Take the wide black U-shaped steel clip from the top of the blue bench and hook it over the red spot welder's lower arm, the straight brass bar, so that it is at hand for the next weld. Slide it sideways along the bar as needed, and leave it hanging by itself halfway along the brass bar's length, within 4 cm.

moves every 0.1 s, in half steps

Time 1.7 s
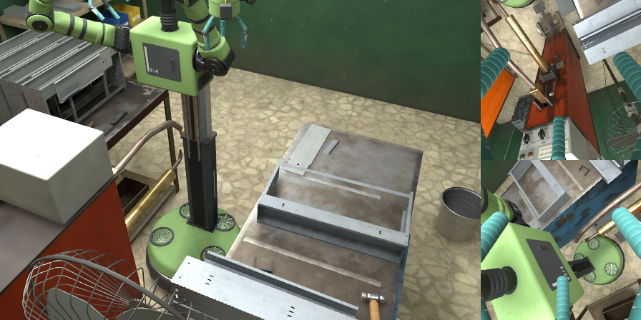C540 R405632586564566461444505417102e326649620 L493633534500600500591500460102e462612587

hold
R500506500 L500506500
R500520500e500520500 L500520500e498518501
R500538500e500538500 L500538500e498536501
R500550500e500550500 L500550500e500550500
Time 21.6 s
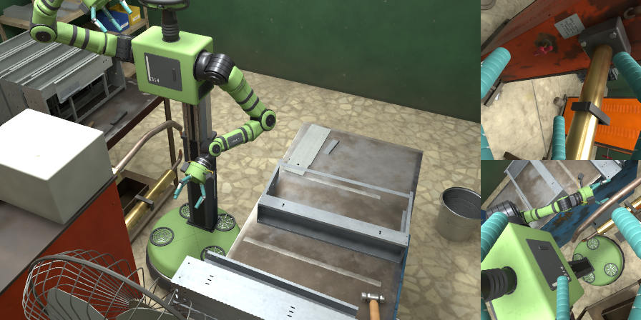C540 R405642586564566461444505417102e326659620 L453781522456546423470412464102e529753614

hold
hold
hold
hold
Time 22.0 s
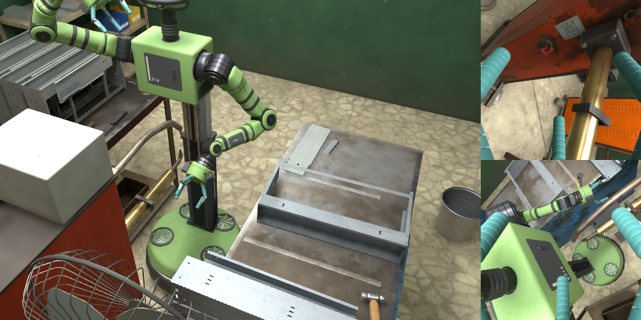C540 R405642586564566461444505417102e326659620 L453781522456546423470412464102e530752614

hold
hold
L500500500
hold
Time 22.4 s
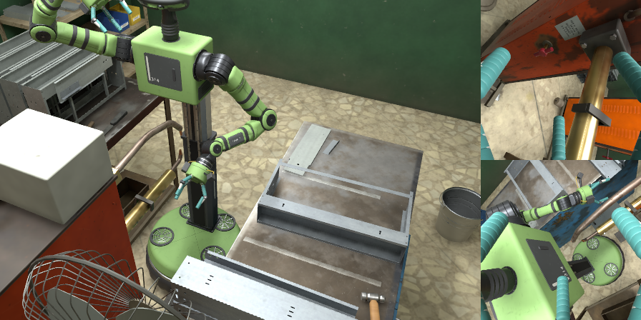C540 R405642586564566461444505417102e326659620 L453781522456546423470412464102e530752614

hold
hold
hold
hold
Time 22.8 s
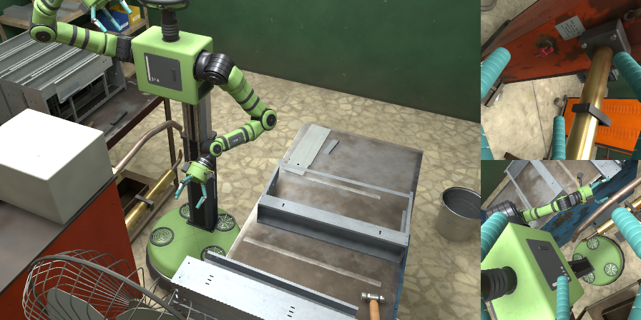C540 R405642586564566461444505417102e326659620 L453781522456546423470412464102e530752614

hold
hold
hold
hold
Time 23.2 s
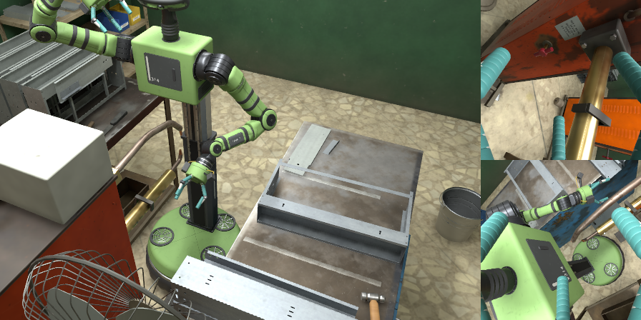C540 R405642586564566461444505417102e326659620 L453781522456546423470412464102e530752614

done
